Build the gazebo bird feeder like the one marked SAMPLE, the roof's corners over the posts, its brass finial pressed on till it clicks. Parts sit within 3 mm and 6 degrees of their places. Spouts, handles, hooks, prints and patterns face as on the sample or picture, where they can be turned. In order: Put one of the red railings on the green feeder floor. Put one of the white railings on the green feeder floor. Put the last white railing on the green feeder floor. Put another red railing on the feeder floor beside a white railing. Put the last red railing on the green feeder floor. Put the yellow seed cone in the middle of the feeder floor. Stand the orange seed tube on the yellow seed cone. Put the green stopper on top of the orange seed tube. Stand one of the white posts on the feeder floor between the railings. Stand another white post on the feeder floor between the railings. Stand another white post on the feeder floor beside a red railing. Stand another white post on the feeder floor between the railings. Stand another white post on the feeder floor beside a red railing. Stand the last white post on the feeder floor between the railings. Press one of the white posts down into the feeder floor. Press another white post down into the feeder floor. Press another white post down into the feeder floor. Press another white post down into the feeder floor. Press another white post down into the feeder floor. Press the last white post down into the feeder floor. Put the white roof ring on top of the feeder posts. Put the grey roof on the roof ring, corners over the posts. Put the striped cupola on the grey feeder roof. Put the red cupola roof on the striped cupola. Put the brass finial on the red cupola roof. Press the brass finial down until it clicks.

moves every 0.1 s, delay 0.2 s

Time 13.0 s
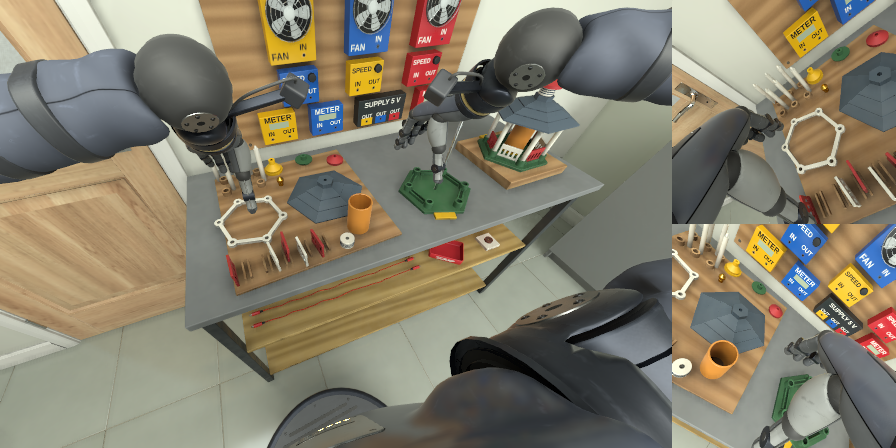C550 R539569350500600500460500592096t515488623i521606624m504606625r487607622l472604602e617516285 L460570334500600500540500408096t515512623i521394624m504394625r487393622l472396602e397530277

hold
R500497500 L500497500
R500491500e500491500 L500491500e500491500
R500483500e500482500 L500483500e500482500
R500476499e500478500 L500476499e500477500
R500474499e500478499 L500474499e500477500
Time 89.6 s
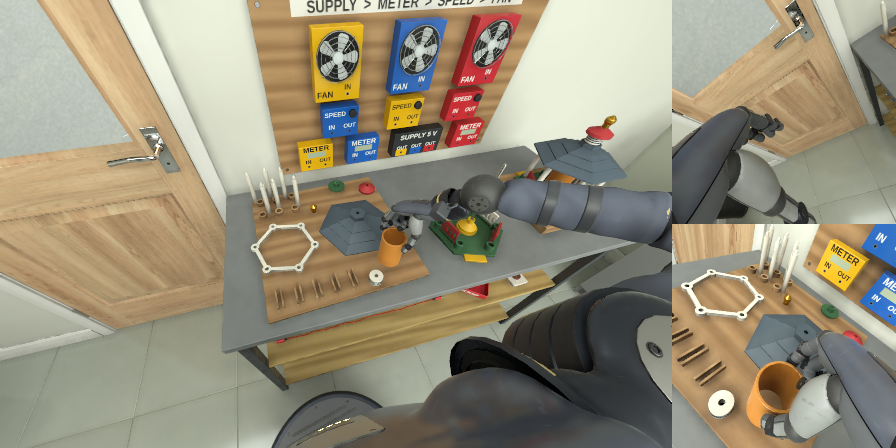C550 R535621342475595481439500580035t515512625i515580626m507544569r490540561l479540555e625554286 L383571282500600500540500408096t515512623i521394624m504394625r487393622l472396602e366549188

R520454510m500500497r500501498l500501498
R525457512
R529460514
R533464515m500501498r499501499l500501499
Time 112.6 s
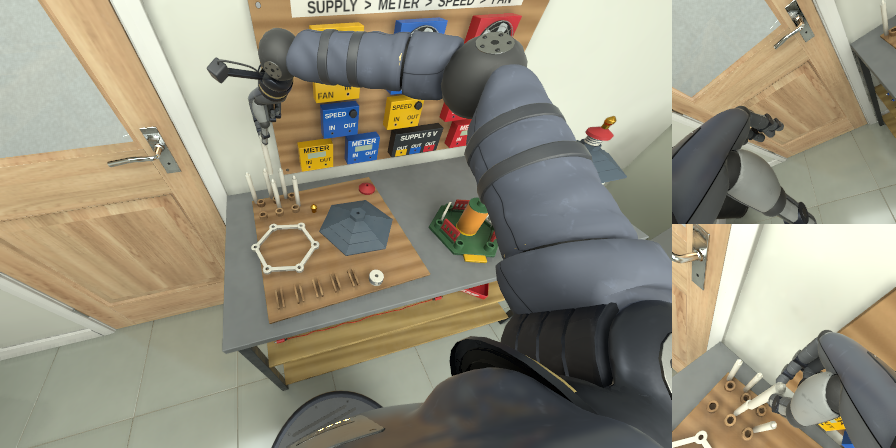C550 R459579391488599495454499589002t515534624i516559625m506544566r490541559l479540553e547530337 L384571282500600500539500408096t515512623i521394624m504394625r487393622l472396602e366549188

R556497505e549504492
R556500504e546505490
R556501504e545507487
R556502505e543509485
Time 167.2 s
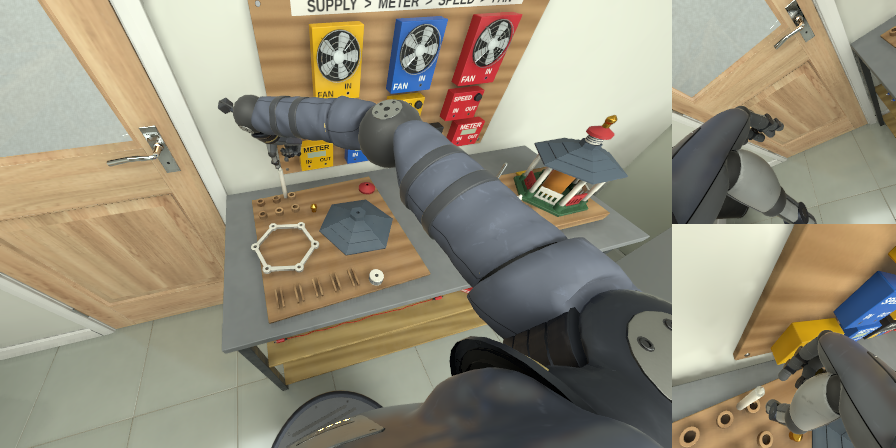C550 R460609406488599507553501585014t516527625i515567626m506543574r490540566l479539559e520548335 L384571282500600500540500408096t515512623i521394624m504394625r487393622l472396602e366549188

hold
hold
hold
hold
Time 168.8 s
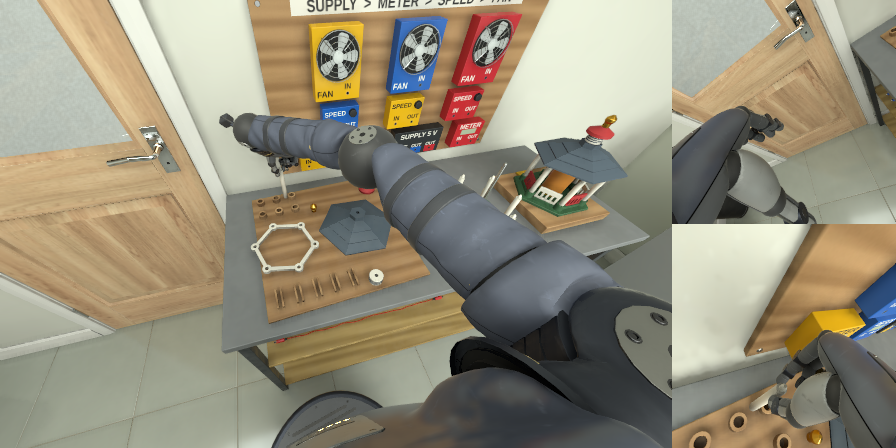C550 R458618408488599508554500584004t515533625i516560626m506543574r490540566l479539559e512556332 L383571282500600500540500408096t515512623i521394624m504394625r487393622l472396602e366549188

Rt501507497i501493497m500500497r500500497l500500498
Ri501494497
R500499500t501509498i501492498m500500497r500500497l500500497
R500490499m500500497r500500497
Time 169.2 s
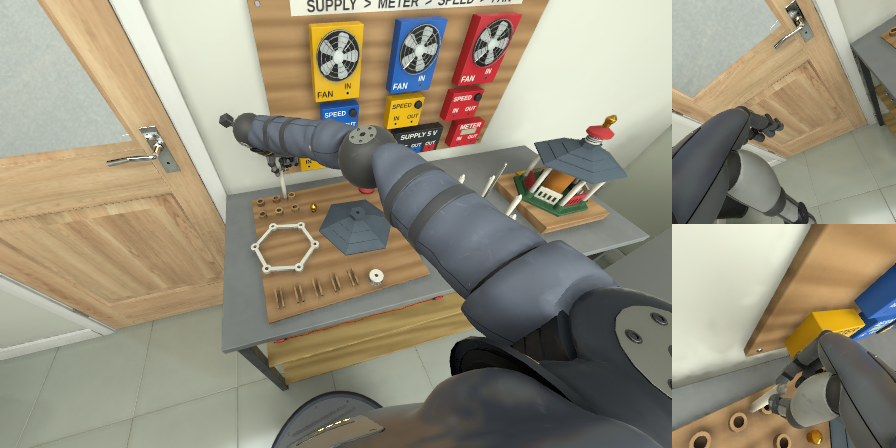C550 R458618408488599508554500584003t515533624i516558626m506544572r490540564l479539558e512556332 L383571282500600500540500408096t515512623i521394624m504394625r487393622l472396602e366549188

R502481499m500500497l501501498
R511480497
R522483495500499500500m500500497r500501498l500501498e535477513
R536486491499497499500
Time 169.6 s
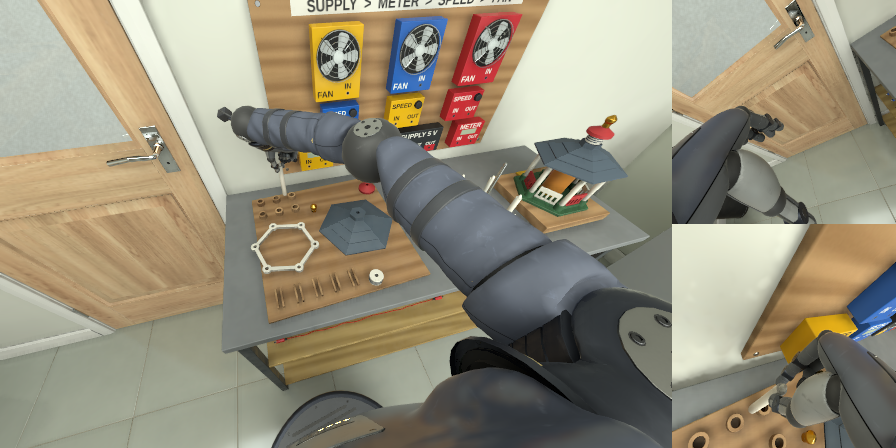C550 R459613407488599508554500584002t515534625i516558626m506544569r490540561l479540555e514553333 L384571282500600500540500408096t515512623i521394624m504394625r487393622l472396602e366549188

R547488488499496500500
R552491486500496500500
R553492486500495500500
R552493486499495500500e561487498
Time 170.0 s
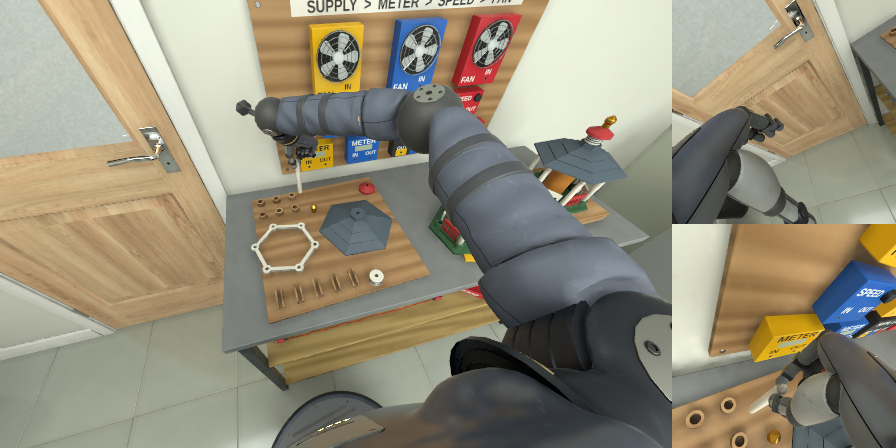C550 R475608403488599508550499586002t515534625i516558626m506544566r490541559l478541554e534544339 L383571282500600500539500408096t515512623i521394624m504394625r487393622l472396602e366549188

R552493486499496500500
R552493486499496500500
R552493486500496500500
R552494486500495500500
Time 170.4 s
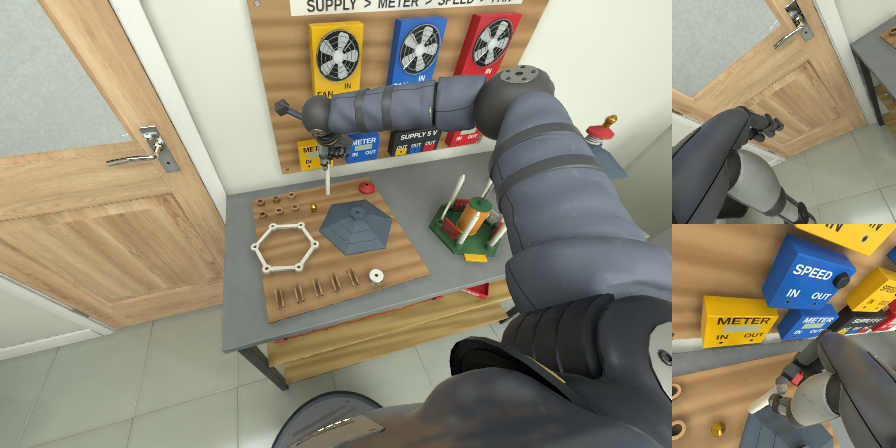C550 R498604396487599507544500590002t515534625i516558626m506544566r490541559l478541554e561539338 L383571282500600500540500408096t515512623i521394624m504394625r487393622l472396602e366549188

R552495486499495500500e552499478
R552495486499496499500e551502474
R552495486500496499500e548505471
R552495487500496500500
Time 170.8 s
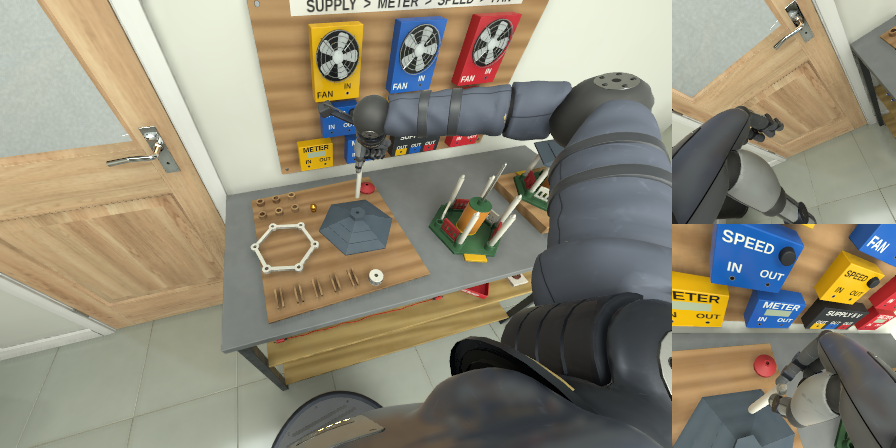C550 R520602390487599506538500592002t515534625i516558626m506544566r490541559l478541554e586538330 L383571282500600500539500408096t515512623i521394624m504394625r487393622l472396602e366549188

R552495486499496500500
R552495486500496500500
R552495486500495500500
R552496486500495500500
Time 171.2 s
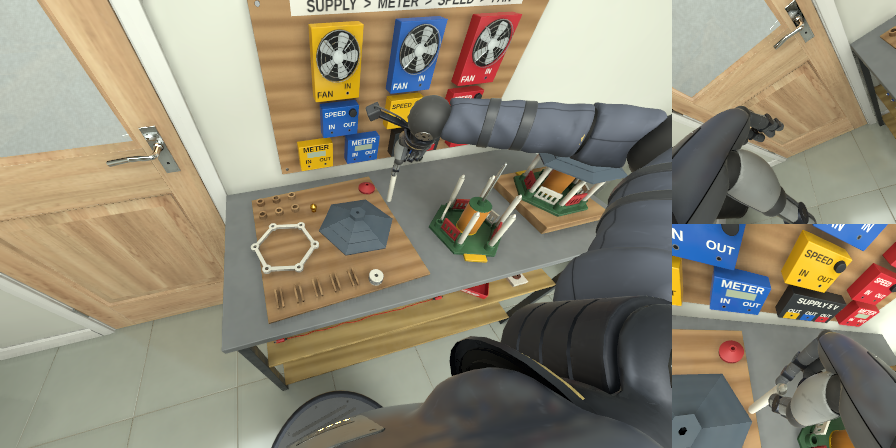C550 R540600384487599505533500594002t515534625i516558626m506544566r490541559l478541554e606542315 L383571282500600500539500408096t515512623i521394624m504394625r487393622l472396602e366549188

R552497486500496500500
R551498487499496500500
R548499487499496500500
R536503491500497500500
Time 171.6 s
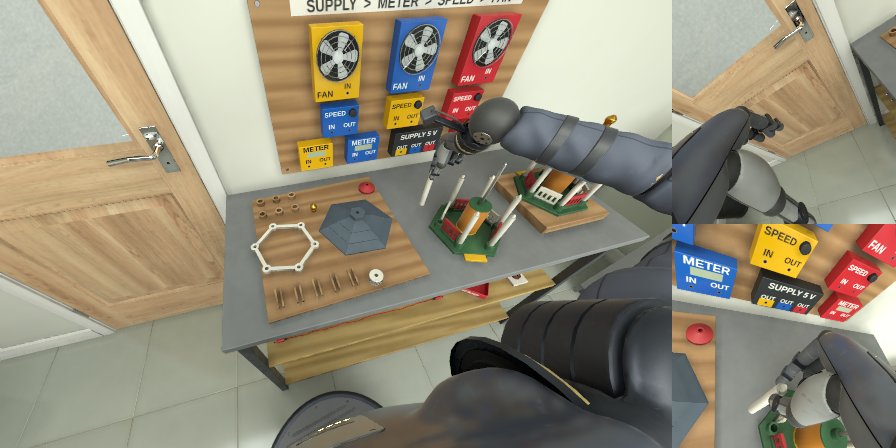C550 R565598377486599504526500597002t515534625i516558626m506544566r490541559l478541554e621551295 L383571282500600500539500408096t515512623i521394624m504394625r487393622l472396602e366549188

R523508494e506513480
R511514497500499499500
R503517500
R500513500
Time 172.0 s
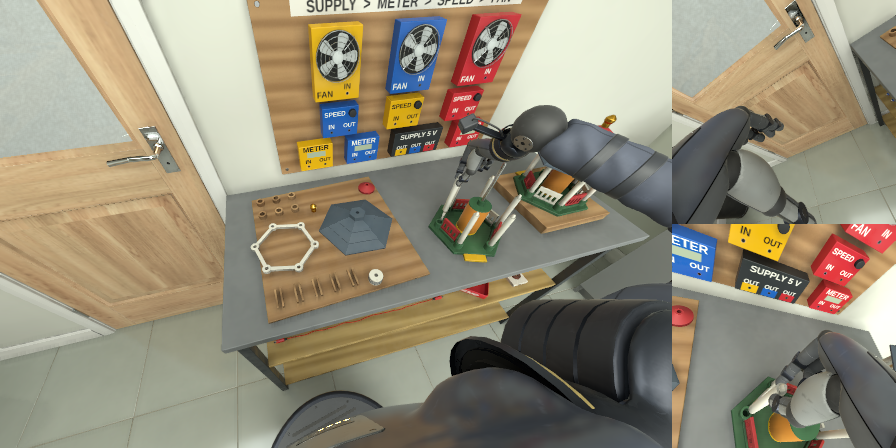C550 R579600373486599504522500597002t515534625i516558626m506544566r490541559l478541554e627558282 L383571282500600500539500408096t515512623i521394624m504394625r487393622l472396602e366549188

hold
hold
hold
R499506502
R499513503
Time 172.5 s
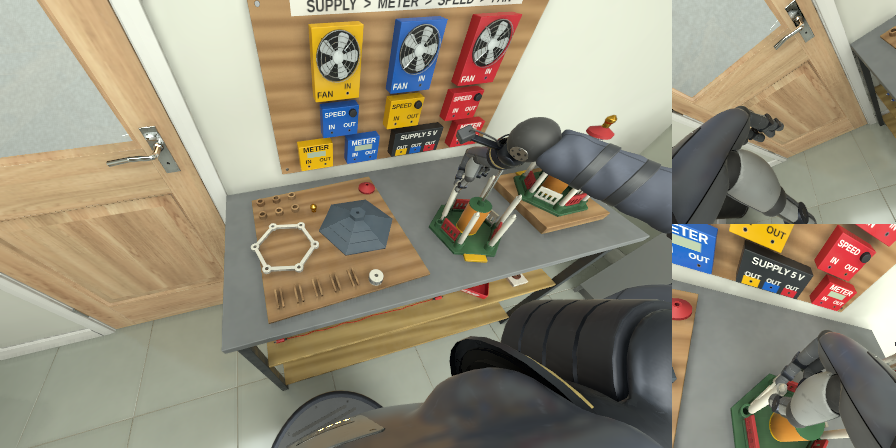C550 R579604373486599503522500598002t515534625i516558626m506544566r490541559l478541554e627559281 L383571282500600500539500408096t515512623i521394624m504394625r487393622l472396602e366549188

R500516502
R500514501
R500509500
hold
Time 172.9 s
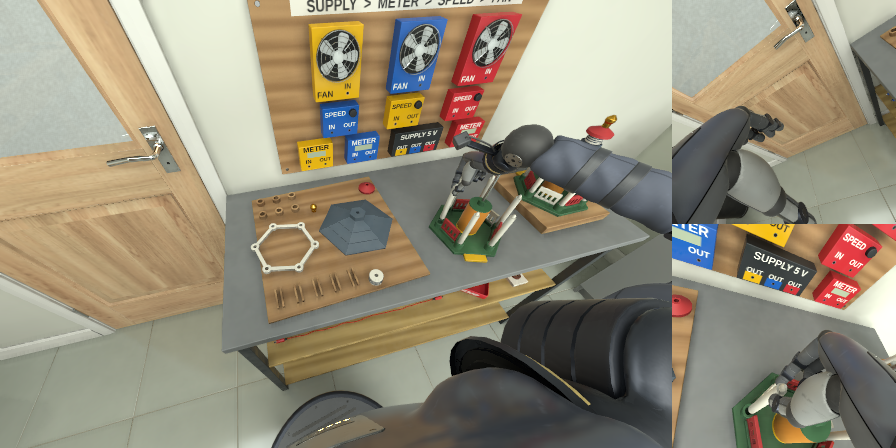C550 R579609374486599503522500598002t515534625i516558626m506544566r490541559l478541554e627558281 L383571282500600500539500408096t515512623i521394624m504394625r487393622l472396602e366549188

hold
hold
R500502500
R500505500
R500506500
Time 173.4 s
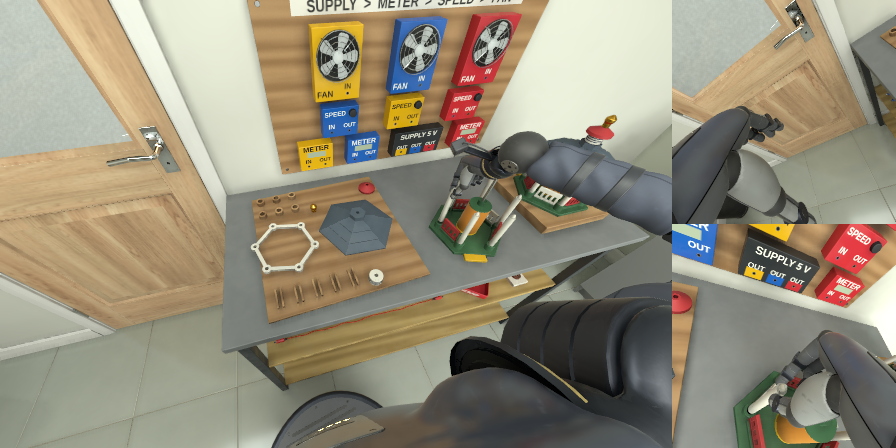C550 R579611374486599503522500598002t515534625i516558626m506544566r490541559l478541554e627558282 L383571282500600500540500408096t515512623i521394624m504394625r487393622l472396602e366549188

R500505500
R500504500
hold
R500501500
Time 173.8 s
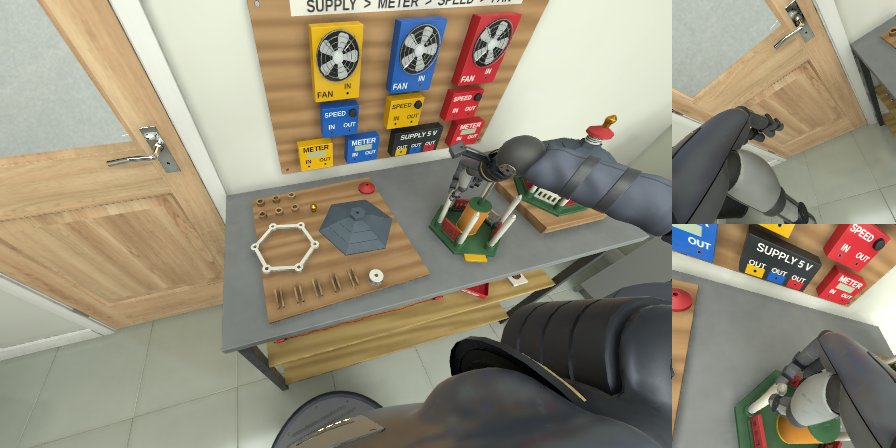C550 R579613374486599503522500598002t515534625i516558626m506544566r490541559l478541554e627558282 L383571282500600500540500408096t515512623i521394624m504394625r487393622l472396602e366549188

hold
Rt500506499i501493498
R500500500t500502500i500498500
Rt500499500i500501500
R500499500t500498500i500502500
R500498500t500497499i499503499
R500492500t500496500i499504500
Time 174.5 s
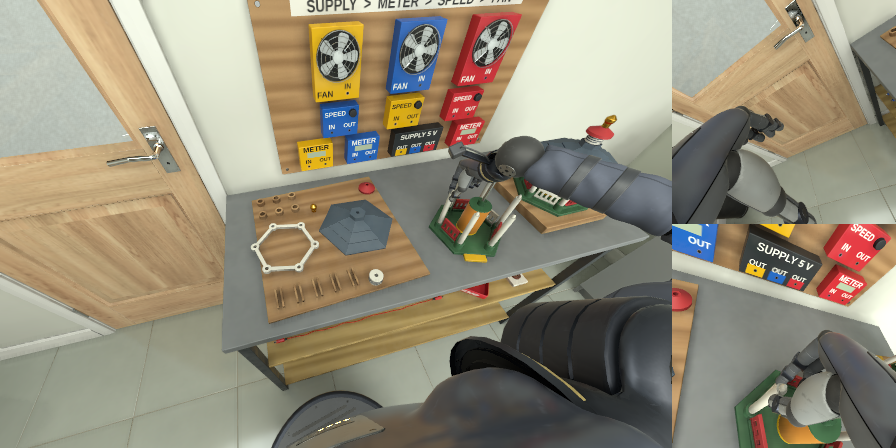C550 R579613374486599503522500598004t515533625i515559627m506544566r490541559l478541554e627558282 L383571282500600500540500408096t515512623i521394624m504394625r487393622l472396602e366549188

R500485500t500493500i499508500m500500502r500500502l500499502
R500475500t501496500m500501504r500500503l501498503
R500469500i500504499r500500504
R500473500i500501499m500501503l501499503
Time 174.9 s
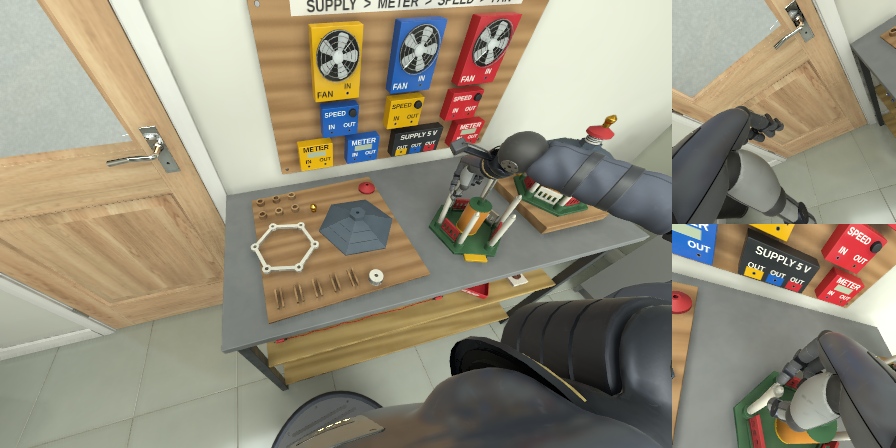C550 R579610374486599503522500598011t515528625i515564626m506544567r490541560l478540554e627558282 L383571282500600500540500408096t515512623i521394624m504394625r487393622l472396602e366549188

R500482499r500500502l500500502
R500491500m500500502r500500502
Rl500500501e499504501
R500500500m500500502r500500502l500500501
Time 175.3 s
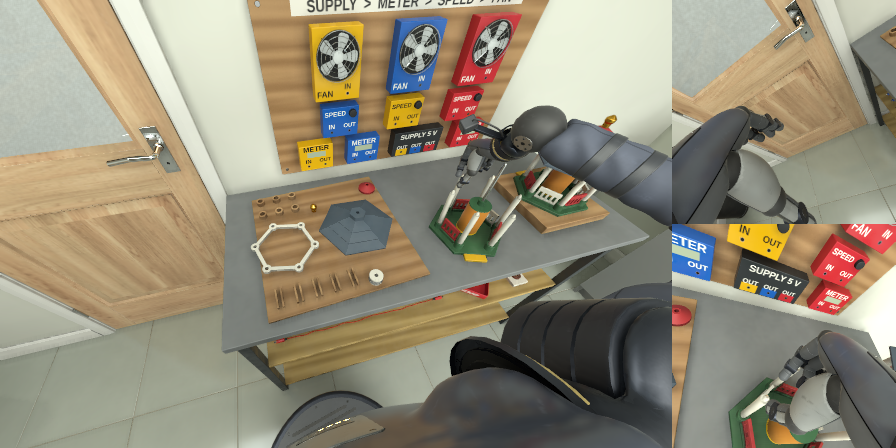C550 R579600374486599504522500598015t515526624i515568625m507545571r490541564l479539558e627558282 L383571282500600500540500408096t515512623i521394624m504394625r487393622l472396602e366549188

Rm500499501
Rm500499501
hold
Rt514506500i500509501m499500507r500499501
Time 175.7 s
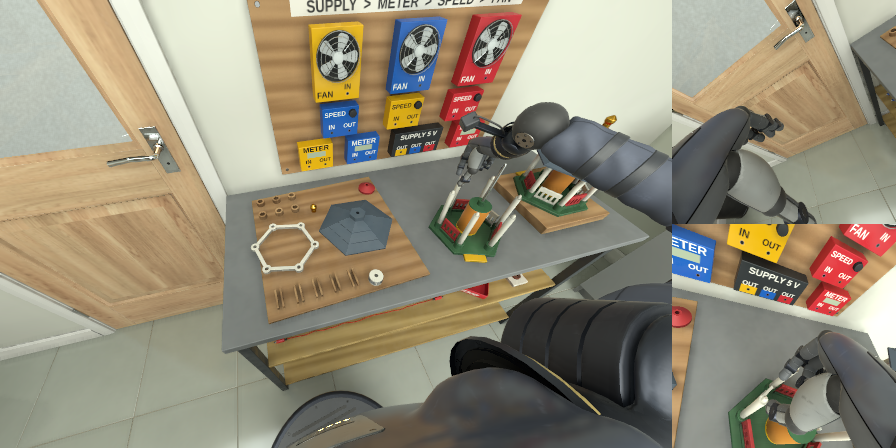C550 R579599374486599503522500598015t515526624i515568625m507544573r490541566l479539559e627559282 L383571282500600500539500408096t515512623i521394624m504394625r487393622l472396602e366549188

Rt538523492i501536497m498510532r499500517l500499504
Rt548542477i505559484m496553551r496527548l497508529
Rt534555462i507556476m497596527r493579545l487543544
Rt502556457i508533481m500595492r494596513l478576523
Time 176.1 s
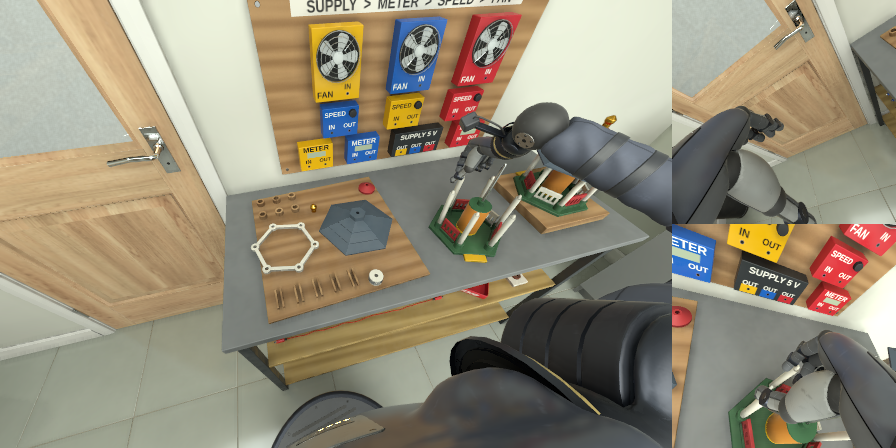C550 R579599374486599503522500598015t544540621i515593625m505548597r490539579l479538563e627559282 L383571282500600500539500408096t515512623i521394624m504394625r487393622l472396602e366549188

Rt486538471i507514489r496572482l484572495
Rt491516487i505507493m502511492r500522488l495532489
Rt497500501i499494506m500495504r500503497l501508494
Rt499485510i492464524m499454520r501475514l501494504
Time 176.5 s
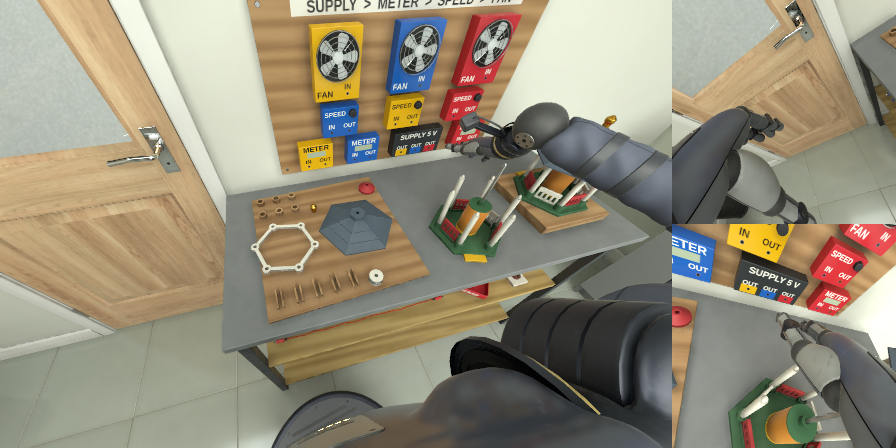C550 R579599374486599503522500598029t562599577i524638603m504649607r483634607l459609597e627559282 L383571282500600500540500408096t515512623i521394624m504394625r487393622l472396602e366549188

Rt490471513i490430527m500412501r503432510l506463512
Rt478460507i495423513m502410463r506410475l515430493
Rt470458496i499450501m503447454r506435450l516435465
Rt476470494i501478497r503475458l505464460
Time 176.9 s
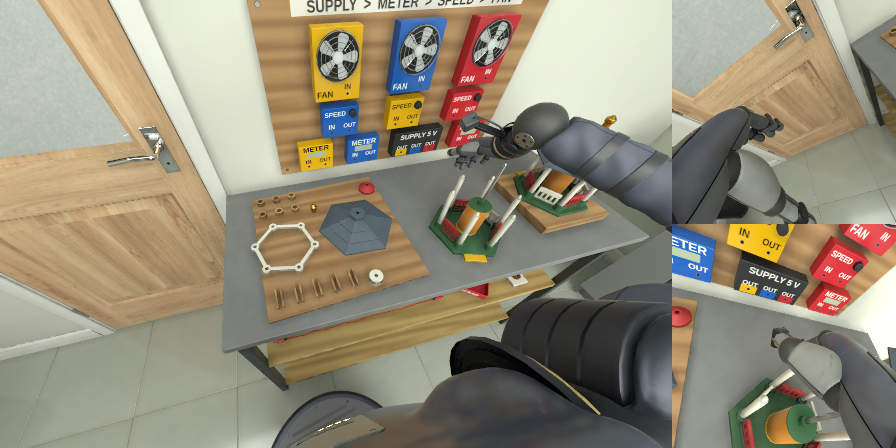C550 R579599374486599503522500598000t550582588i516587628m504575619r485585619l466590603e627559282 L383571282500600500540500408096t515512623i521394624m504394625r487393622l472396602e366549188

Rt487484496m500498493l506493475
Rt496496498m500499494r500499494
R500500500501500500500t498498499i501496499m500500495r500500496l501501496
R500502499505501498500i500497499
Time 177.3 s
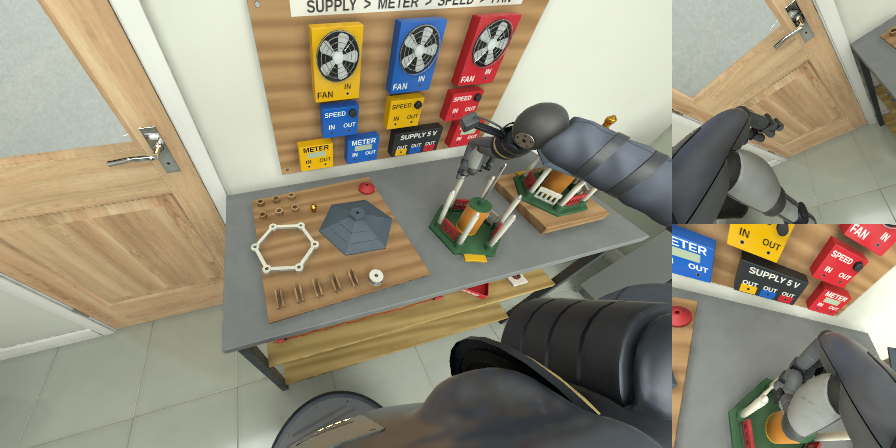C550 R579599374486599503522500598000t524546582i517552626m506544579r490540570l477538562e627559282 L383571282500600500540500408096t515512623i521394624m504394625r487393622l472396602e366549188

R500505498509503496500t499498499i500497499l500500499
R500506496513504494500t499499499
R500506496515504494500
R500506497514504494500
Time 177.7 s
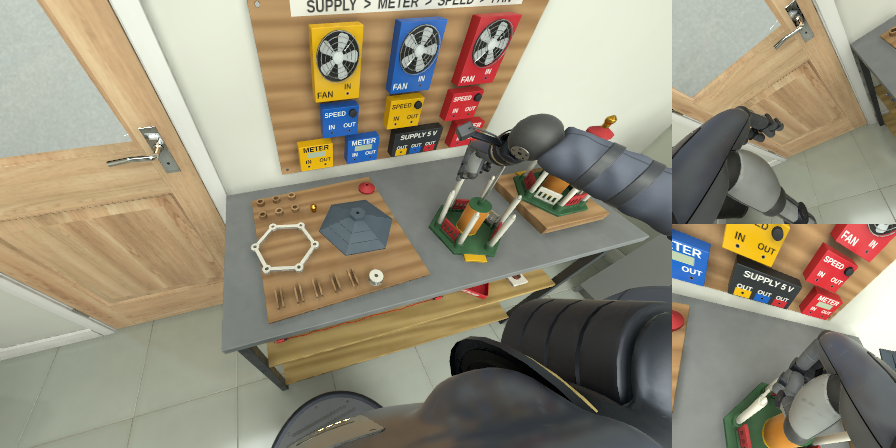C550 R579600374491599513525490596000t522544581i517548625m506544575r490540567l478539559e627560280 L383571282500600500540500408096t515512623i521394624m504394625r487393622l472396602e366549188

R499505498511503495500
R499503499506501497500
hold
hold
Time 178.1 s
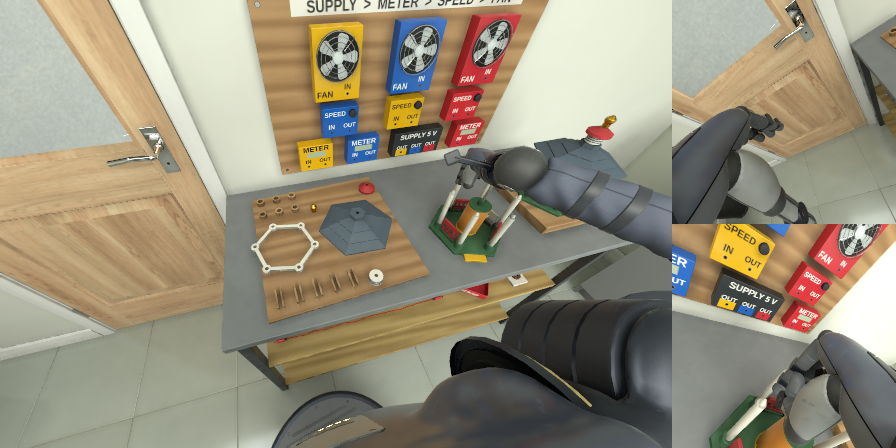C550 R579602373500595531527470591000t521544581i517548624m506544575r490540566l478539559e628561276 L383571282500600500540500408096t515512623i521394624m504394625r487393622l472396602e366549188

R500506499
R500512499501501500500
R501514500
R501512500500500500500
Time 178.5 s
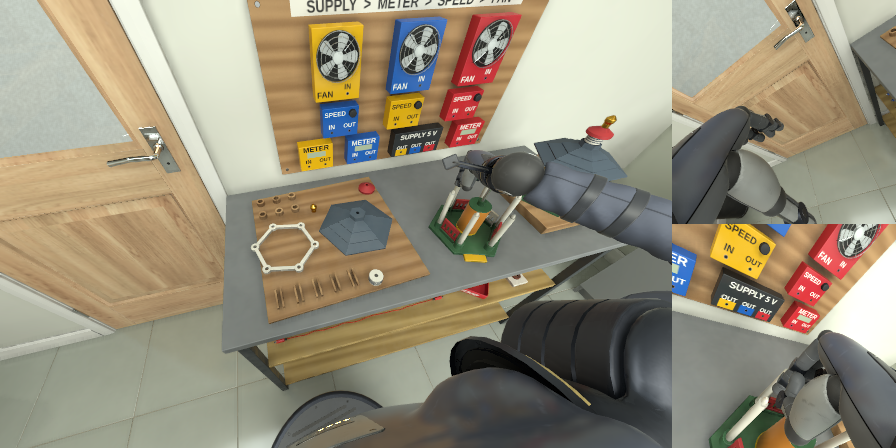C550 R579604373500595532527469591000t521544581i517548624m506544575r490540566l478539559e628561276 L383571282500600500539500408096t515512623i521394624m504394625r487393622l472396602e366549188

R500510498
R500509497
R501512498
R501517499
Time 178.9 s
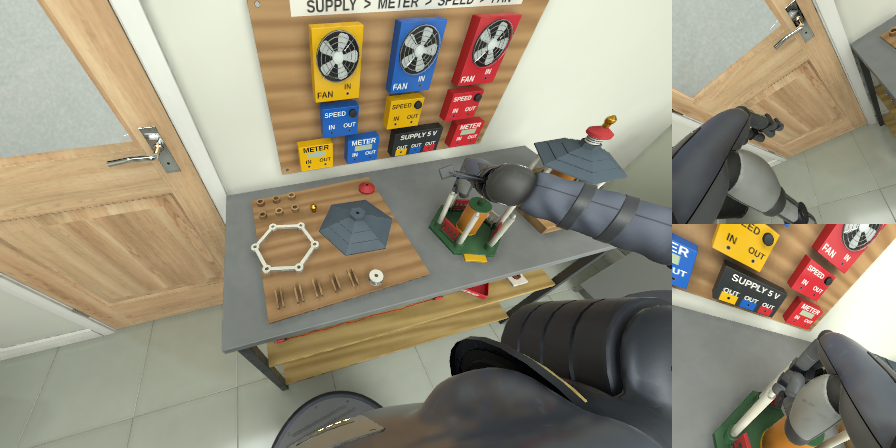C550 R579609373500595532528469591000t521544581i517548624m506544575r490540566l478539559e628561276 L383571282500600500539500408096t515512623i521394624m504394625r487393622l472396602e366549188

R501519500e499494506
R501518500e499491507
R501513501e499493506
Re499497504
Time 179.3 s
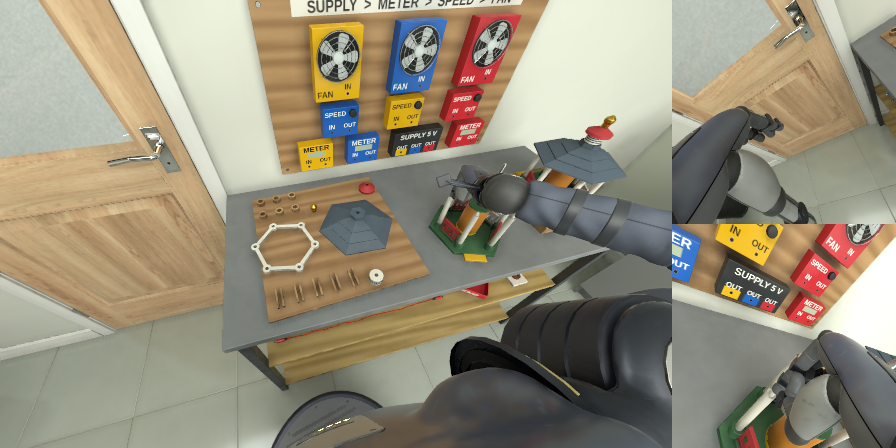C550 R579613373500594533527468591000t521544581i517547624m506544575r490540566l478539559e628559277 L384571282500600500540500408096t515512623i521394624m504394625r487393622l472396602e366549188

R502506500
R502499500
R502499501
hold
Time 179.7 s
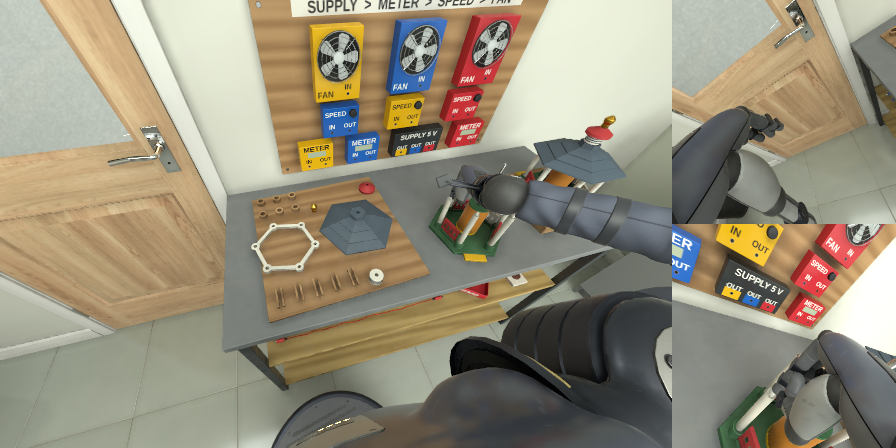C550 R579613373500594533528468591000t521544581i517548624m506544575r490540566l478539559e628558278 L384571282500600500540500408096t515512623i521394624m504394625r487393622l472396602e366549188

R500499499i500501500
hold
R500499500
R502493498500497500500
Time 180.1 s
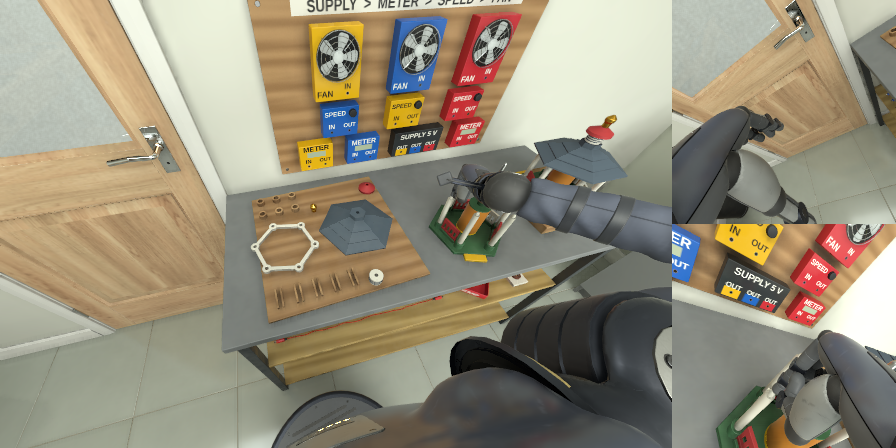C550 R580612372500595532528469591000t521544581i517548624m506544575r490540566l478539559e628558277 L383571282500600500540500408096t515512623i521394624m504394625r487393622l472396602e366549188

R504486494500493500500
R506485488500488500500
R508488484500484500500
R509492483500482500500
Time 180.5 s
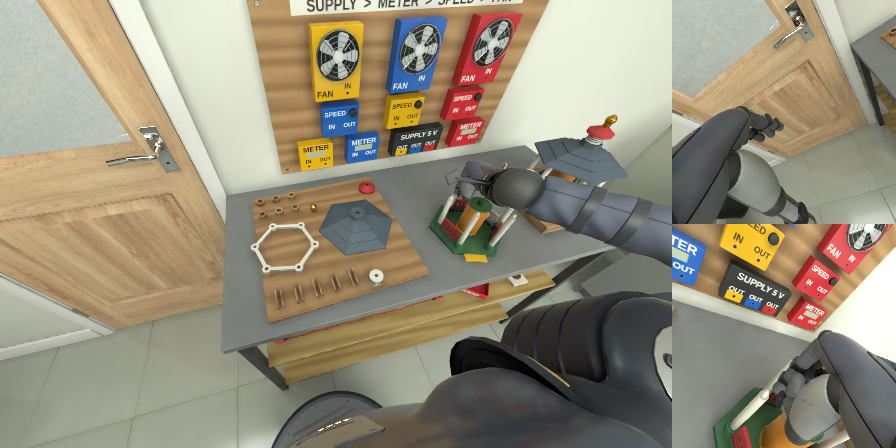C550 R580608370498595532521469593000t521544581i517548624m506544575r490540566l478539559e629559273 L383571282500600500539500408096t515512623i521394624m504394625r487393622l472396602e366549188

R510495483500481500500
R510497483500481500500
R509497483500482500500
R508498485500484500500e499472485
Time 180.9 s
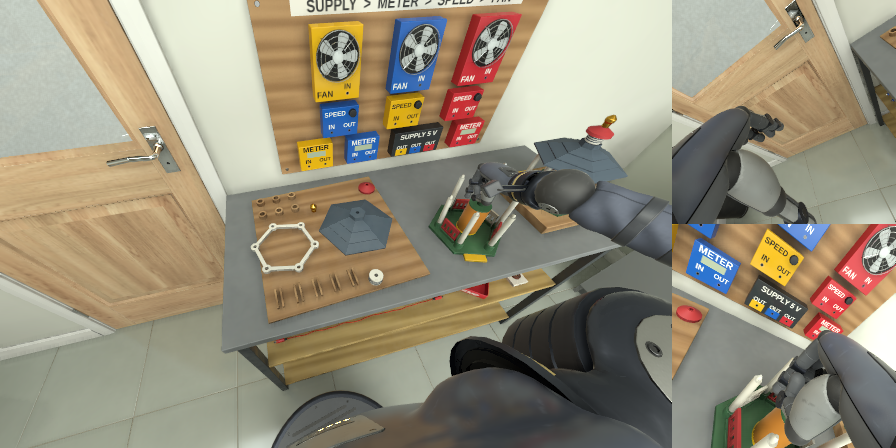C550 R584605363490595530495469595000t521544581i517548624m506544575r490540566l478539559e630557258 L383571282500600500539500408096t515512623i521394624m504394625r487393622l472396602e366549188

R507499487500486500500e498473492
R507500489500487500500e498480494
R507504491500488500500
R505508492500489500500
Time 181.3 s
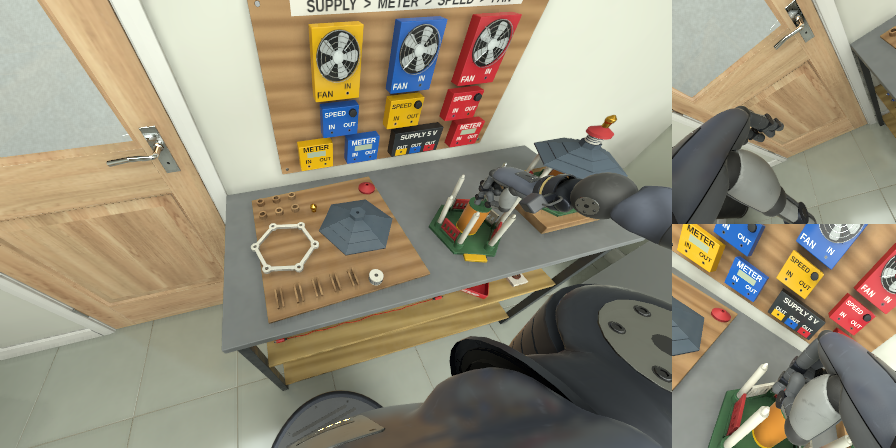C550 R587605356484595527474469591000t521544581i517548624m506544575r490540566l478539559e630546251 L383571282500600500539500408096t515512623i521394624m504394625r487393622l472396602e366549188

R501510494500492501500
R499511497
R499514499
R499517500i499503501
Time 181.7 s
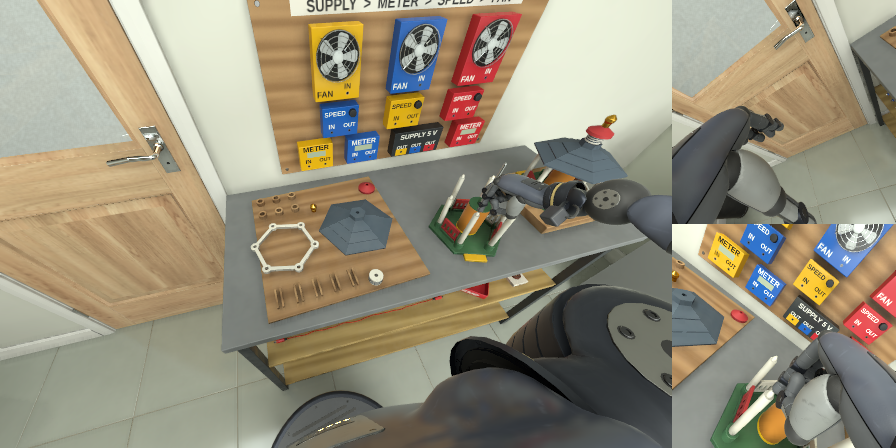C550 R589608354479595525462469587000t521544581i517548624m506544575r490540566l478539559e630549248 L383570282500600500540500408096t515512623i521394624m504394625r487393622l472396602e366549188

R500519500
R501519500
R501514500i500502501
R501512499
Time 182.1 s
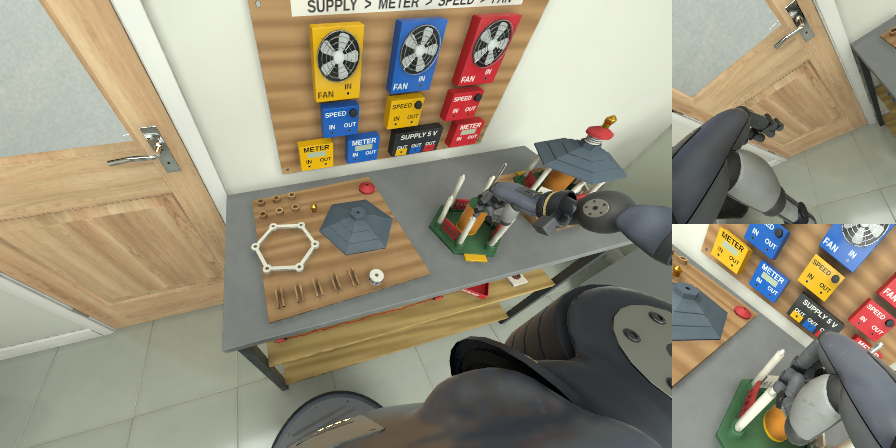C550 R589613354479594526462468587000t521544581i517550625m506544575r490540566l478539559e630551249 L384571282500600500539500408096t515512623i521394624m504394625r487393622l472396602e366549188

R501505499498500499500i500499500
R501499500i500496499
R500499501i501495498
Ri501495498
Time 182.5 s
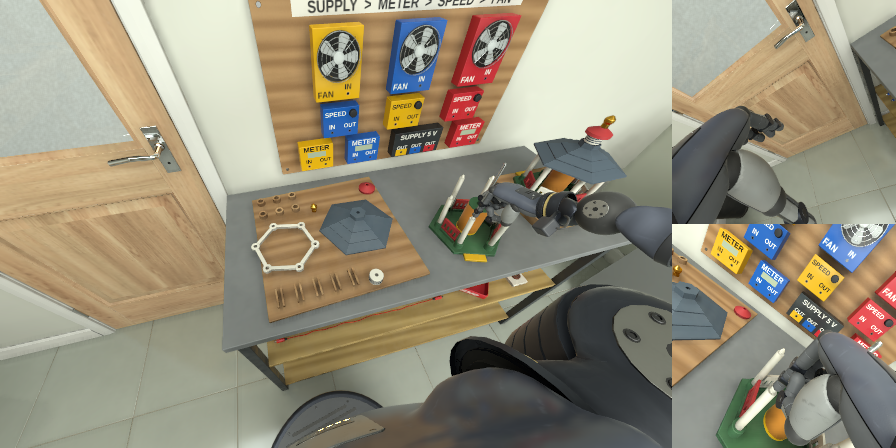C550 R589612354480594526462468587000t521544581i517551626m506544575r490540566l478539559e630551249 L384571282500600500540500408096t515512623i521394624m504394625r487393622l472396602e366549188

Ri501495498
Ri500499500
hold
hold
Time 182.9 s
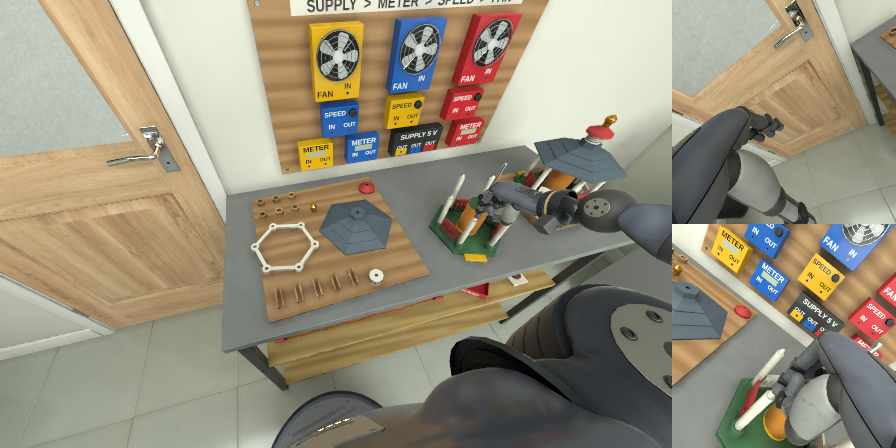C550 R589612353480595525462469587000t521544581i518545623m506544575r490540566l478539559e630550249 L383570282500600500540500408096t515512623i521394624m504394625r487393622l472396602e366549188

hold
R500501501
Ri500501500
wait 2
R504493500500498500500
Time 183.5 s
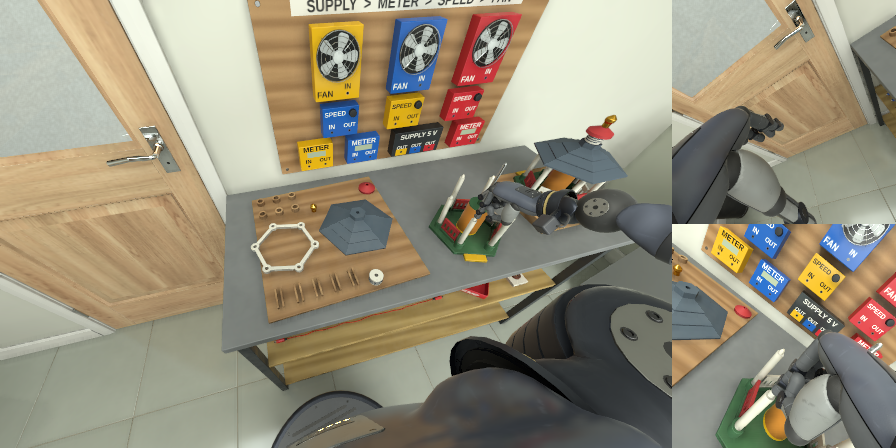C550 R589612354480595525462469587000t521544580i518545624m506544575r490540566l478539559e630550249 L383571282500600500540500408096t515512623i521394624m504394625r487393622l472396602e366549188

R509485499500496500500i499504501
R522483499500492500500
R533486499500486500500i500502501
R539491499500482501500
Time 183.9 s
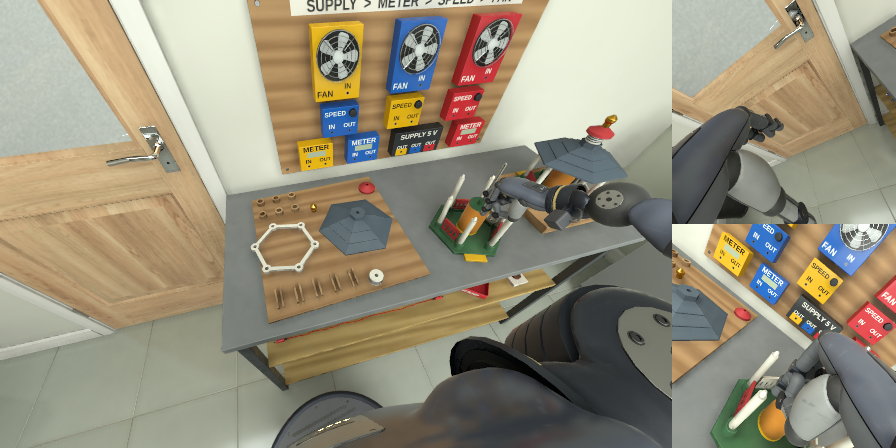C550 R591608353479595524458469586000t521543580i518545624m506544575r490540566l478539559e630552247 L383571282500600500540500408096t515512623i521394624m504394625r487393622l472396602e366549188

R538496499500482500500
R528502499500486500500i499502500
R517507499500491500500
R507509499500495500500
